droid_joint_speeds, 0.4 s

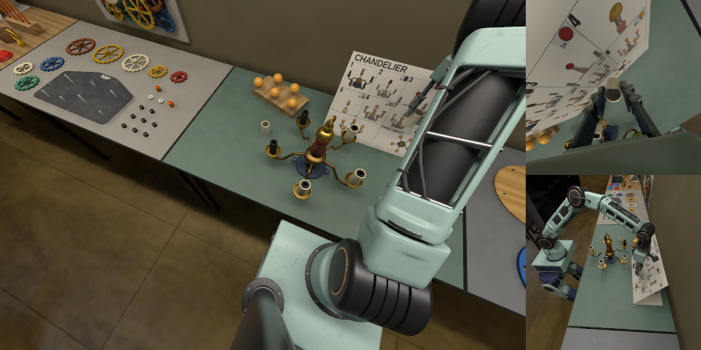R joints -6 45 -30 73 22 68 4, 614 -117 191, 0 0 -100, -49 -87 0, 33. Torso joints 368. Base. Camera -24 161 683, 40 18 -90, 42 -91 0

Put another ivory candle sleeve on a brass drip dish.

[-0.34, -0.18, 0.14, 0.21, -0.15, -0.09, -0.15, 0.80, -0.001, 0.000, 0.000, 0.000]
